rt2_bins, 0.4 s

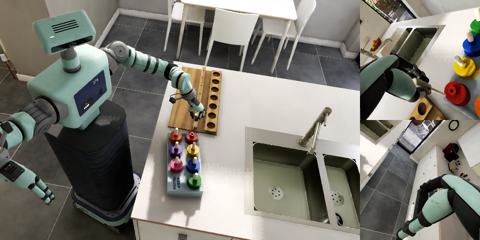R 314 -467 502, 0 0 -100, 100 0 0, 81, tips 13 -10 103, 18 89 104, 3 90 105. L 493 193 211, 0 -1 -100, -100 -2 0, 5, tips 13 -29 104, 20 -47 105, 4 -47 106. Base. Camera 728 -578 1160, -24 59 -77, 89 46 8

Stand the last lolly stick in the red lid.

0 128 128 128 128 128 128 0 128 128 128 128 128 128 128 128 128 132 117 121 128 127 125 255 127 131 130 128 127 129 128 126 130 128 128 128
